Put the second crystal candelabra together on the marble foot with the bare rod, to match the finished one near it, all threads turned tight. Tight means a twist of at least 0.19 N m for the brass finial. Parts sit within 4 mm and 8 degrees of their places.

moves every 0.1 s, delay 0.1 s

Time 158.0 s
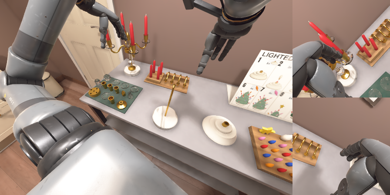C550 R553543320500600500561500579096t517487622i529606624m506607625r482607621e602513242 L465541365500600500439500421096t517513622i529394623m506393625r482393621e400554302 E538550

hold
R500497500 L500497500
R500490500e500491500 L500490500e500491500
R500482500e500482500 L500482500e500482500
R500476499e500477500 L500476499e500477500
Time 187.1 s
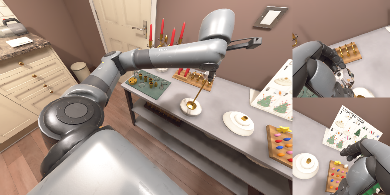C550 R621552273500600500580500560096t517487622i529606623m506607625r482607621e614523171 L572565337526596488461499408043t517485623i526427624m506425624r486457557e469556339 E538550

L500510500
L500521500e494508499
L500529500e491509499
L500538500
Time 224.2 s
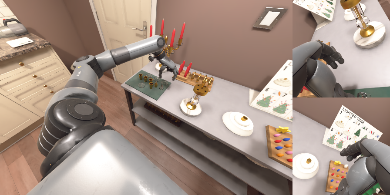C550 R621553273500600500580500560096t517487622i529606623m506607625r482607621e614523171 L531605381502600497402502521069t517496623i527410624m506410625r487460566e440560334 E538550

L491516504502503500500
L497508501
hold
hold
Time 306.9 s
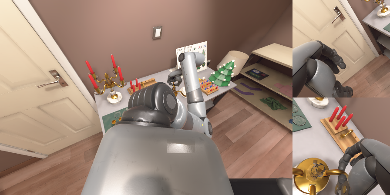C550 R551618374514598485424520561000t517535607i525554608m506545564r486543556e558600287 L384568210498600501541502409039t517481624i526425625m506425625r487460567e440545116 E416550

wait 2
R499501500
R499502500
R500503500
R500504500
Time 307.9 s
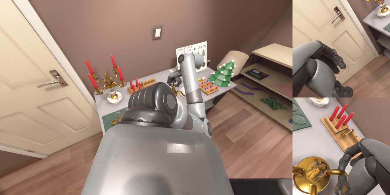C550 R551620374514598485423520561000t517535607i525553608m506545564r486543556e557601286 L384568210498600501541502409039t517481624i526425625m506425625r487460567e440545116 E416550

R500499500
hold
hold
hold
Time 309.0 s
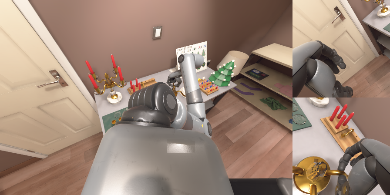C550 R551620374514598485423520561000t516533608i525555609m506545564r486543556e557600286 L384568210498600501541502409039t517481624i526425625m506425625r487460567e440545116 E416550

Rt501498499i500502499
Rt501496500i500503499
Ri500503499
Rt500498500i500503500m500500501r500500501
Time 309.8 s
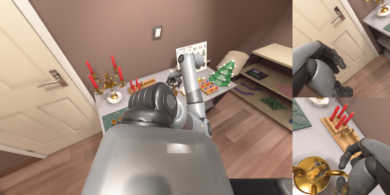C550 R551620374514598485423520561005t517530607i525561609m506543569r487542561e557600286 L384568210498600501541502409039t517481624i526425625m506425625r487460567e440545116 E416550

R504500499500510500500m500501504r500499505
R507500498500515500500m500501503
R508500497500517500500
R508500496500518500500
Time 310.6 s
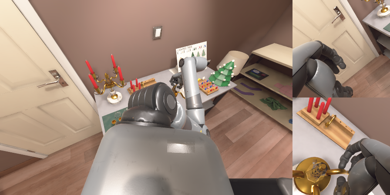C550 R556620371506598481457520588006t517531607i525562609m506544575r487540566e554604279 L384568210498600501541502409039t517481624i526425625m506425625r487460567e440545116 E416550

R506500494500518500500
R506500494500518500500e489508494
R506500493500517500500e483513498
R505501493499517499500i500500499e479515501
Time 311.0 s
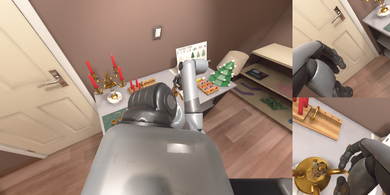C550 R558620369500598480482519596006t517531607i525562609m506544575r487540566e549608276 L384568210498600501541502409039t517481624i526425625m506425625r487460567e440545116 E416550

R504501493499518499500e478515503
R503500493500518500500e477515503
R503500492500518500500e477514504
R503500491499518500500e476512505
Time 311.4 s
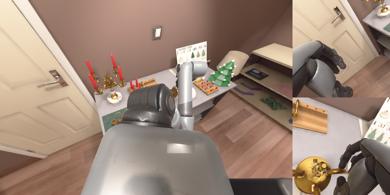C550 R560620365495598481509519598006t517531607i525562608m506544575r487540567e539614277 L384568210498600501541502409039t517481624i526425625m506425625r487460567e440545116 E416550

R502500491499517499500i500499500e476511506
R502501492499517499500e475511507
R501501492499518500500i500499501e475510508
R500500491499518500500e475509509
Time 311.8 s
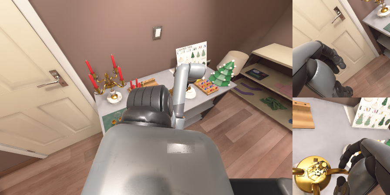C550 R561620362490598483535520592006t517531607i525562608m506544575r487540566e528619280 L384568210498600501541502409039t517481624i526425625m506425625r487460567e440545116 E416550

R500500491500518499500e474508509
R499500492500517499500e474506510
R499500493499516500500e475504511
R499500494499513500500e481503510
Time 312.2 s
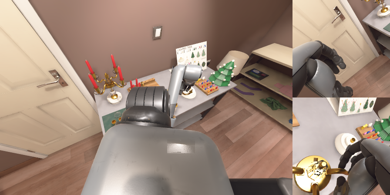C550 R561620358486598486558519579006t517531607i525562610m506544575r487540566e517622285 L384568210498600501541502409039t517481624i526425625m506425625r487460567e440545116 E416550

Ri500500499e490502505
hold
hold
hold
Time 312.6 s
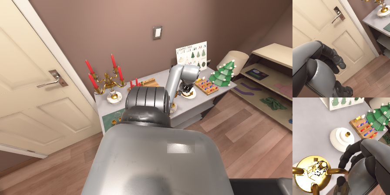C550 R560620357484598487565520574006t517531607i525562609m506544575r487540566e514622286 L384568210498600501541502409039t517481624i526425625m506425625r487460567e440545116 E416550

Re492500506
Re476500521
Re464498533
R499501501i500499500e460494538
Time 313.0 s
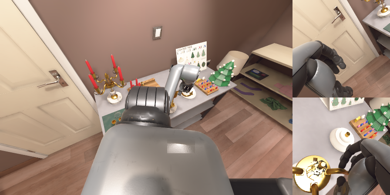C550 R560620357484598487565520574006t517531607i525562609m506544575r487540566e505622294 L384568210498600501541502409039t517481624i526425625m506425625r487460567e440545116 E416550

Re460489538
R499500500e461485539
Re464480538
Re466475538
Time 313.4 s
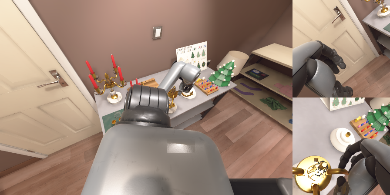C550 R560620357484598488565520574006t517531607i525561609m506544575r487540566e488615311 L384568210498600501541502409039t517481624i526425625m506425625r487460567e440545116 E416550

Re467470538
R499500501i500501500e470466537
Re473461536
Re477457534
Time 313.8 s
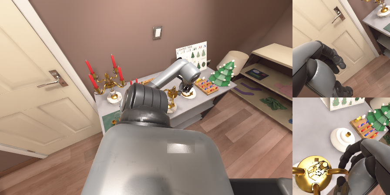C550 R560620357484598488565520574006t517531607i525562609m506544575r487540567e475601327 L384568210498600501541502409039t517481624i526425625m506425625r487460567e441545116 E416550

Re480453532
R500500500e487465521
Ri500499500e495485508
hold
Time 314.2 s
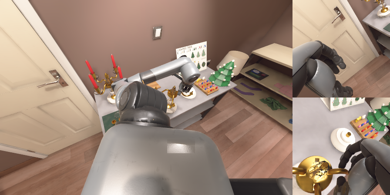C550 R560620357484598487565520573006t517531607i525562609m506544575r487540566e470586336 L384568210498600501541502409039t517481624i526425625m506425625r487460567e440545116 E416550

hold
R500491500t500497500i500503500
R500483501
R501479501500501500500
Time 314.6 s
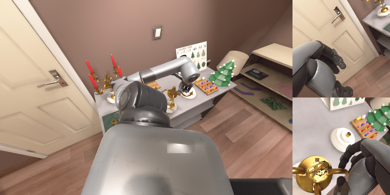C550 R560618357485598487565520573008t517530607i525563609m506544575r487540567e470586337 L384568210498600501541502409039t517481624i526425625m506425625r487460567e440545116 E416550

R501477503500504501500
R501476512500508502500
R499477521500512502500
R492485530500514503500
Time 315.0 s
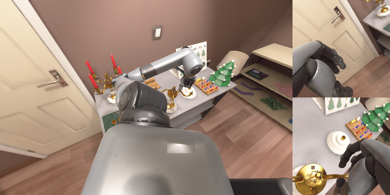C550 R561608361482598489571521567010t517528607i526565609m506544575r487540567e472582340 L384568210498600501541502409039t517481624i526425625m506425625r487460567e440545116 E416550

R484495536500515503500
R475505537501515502500
R468513537501514502500
R464519534501512502500
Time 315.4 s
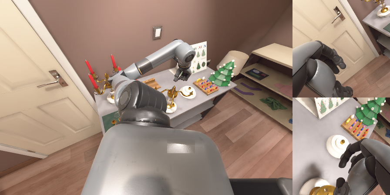C550 R552607376476597494583524550010t517528607i526565609m506544575r487540567e464580337 L384568210498600501541502409039t517481624i526425625m506425625r487460567e440545116 E416550

R463521532501511502500
R463523530501511502500
R463524529501510502500
R462525527501509502500
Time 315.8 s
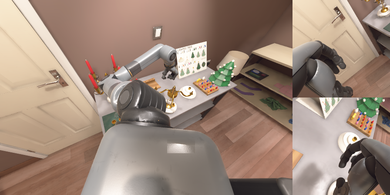C550 R536616390473596499590526536010t517528607i526565609m506544575r487540567e456581330 L384568210498600501541502409039t517481624i526425625m506425625r487460567e440545116 E416550

R462526526501509501500
R462526526501509501500
R462527526502508501500
R463527525502508502500
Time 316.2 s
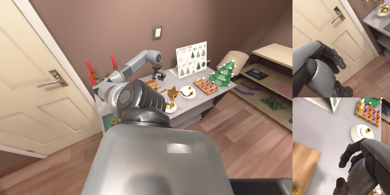C550 R520628402471596504593527524010t517528607i526565609m506544575r487540567e453583326 L384568210498600501541502409039t517481624i526425625m506425625r487460567e441545116 E416550

R463527524501508502500
R464528523501508501500
R467528522501508501500
R475524518501507501500
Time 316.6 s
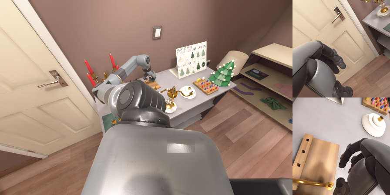C550 R504639413470595509595529513010t517528607i526565609m506544575r487540567e453585326 L383568210498600502541502409039t517481624i526425625m506425625r487460567e440545116 E416550

R484518512501505501500
R491511506501503500500 L498501501
R496504502
hold
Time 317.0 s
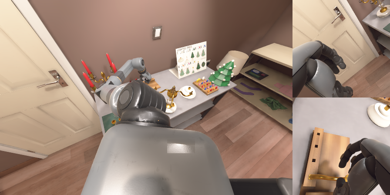C550 R498646417470595513595529507010t517528607i526565609m506544575r487540567e455586326 L383568210498600501541502409039t517481624i526425625m506425625r487460567e440545116 E416550

hold
R497506504
R495513508
R494517511
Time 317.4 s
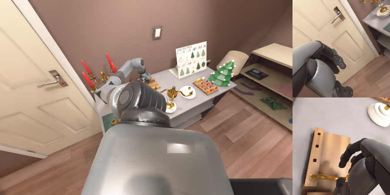C550 R498647419470595513595529507010t517528607i526565609m506544575r487540567e456587327 L383568210498600502541502409039t517481624i526425625m506425625r487460567e440545116 E416550

R493519513 L498501503
R490522510499500500500
R488523508 L494502506
R485524507 L492503507
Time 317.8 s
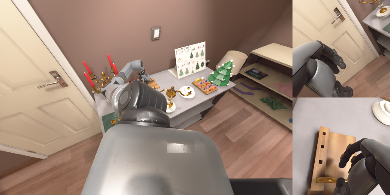C549 R495652425469594514595530506010t517528607i526565609m506544575r487540567e459588333 L383567211497600502541503409039t517481624i526425625m506425625r487460567e438545119 E416550

R493506505499500499500 L490504510 B500500500
B500500501
R492505504499500499500
R492505504 L491503508
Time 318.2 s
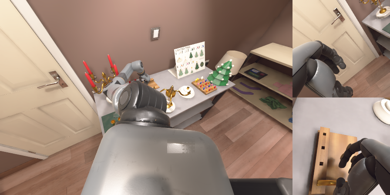C549 R495653425470594515595530506010t517528607i526565609m506544575r487540567e459588333 L383568211498600502541503409039t517481624i526425625m506425625r487460567e438545119 E416550

R490506504
R497505503499500499500 B500500500
R500503503
R501502504 L493503506
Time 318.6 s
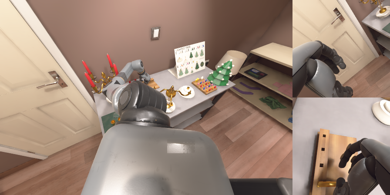C550 R498651425471594516596529505010t517528607i526565609m506544575r487540567e460588332 L383567210498600502541503409039t517481624i526425625m506425625r487460567e439545117 E416550

R501501501
R500502500
hold
hold
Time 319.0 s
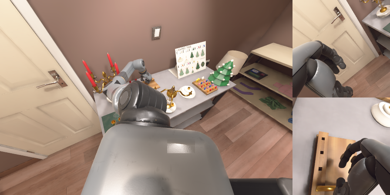C550 R500651424471594515596529505010t517528607i526565609m506544575r487540567e461588331 L383568210498600502541502409039t517481624i526425625m506425625r487460567e440545116 E416550

R498502501 L498501502
R499501501 B500500500
Re506511496
Re514521493
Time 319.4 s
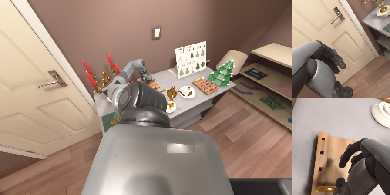C550 R501650424471594516596529505010t517528607i526565609m506544575r487540567e463589330 L384568210498600501541502409039t517481624i526425625m506425625r487460567e440545116 E416550

Re519524491
R497504501e521523492
R496505501499500500500e524522493
R497501502500500500500 L495502502 B500500500
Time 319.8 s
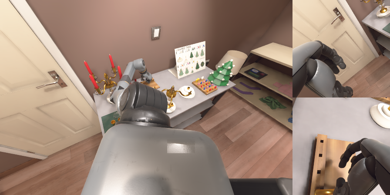C550 R500650425471594516596529505010t517528607i526565609m506544575r487540567e467596329 L383567210498600502541502409039t517481624i526425625m506425625r487460567e439545117 E416550

R497501502
hold
hold
hold
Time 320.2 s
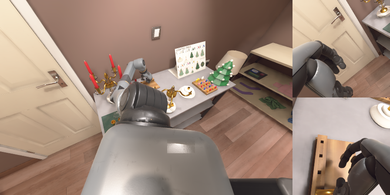C550 R501649425471594516596529504010t517528607i526565609m506544575r487540567e467596328 L383568210498600502541502409039t517481624i526425625m506425625r487460567e440545116 E416550

R499500501
R500497501
R501494501
R502493500
R502495500
